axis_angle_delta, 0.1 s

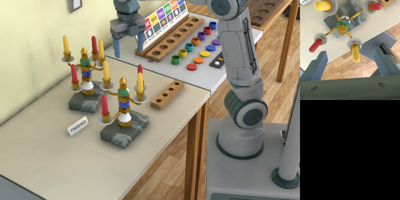R 461 -155 373, 0 0 -100, -80 -61 0, 80. Base. Camera 233 1153 1153, 9 -79 -60, -99 -11 -1

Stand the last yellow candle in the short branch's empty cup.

done
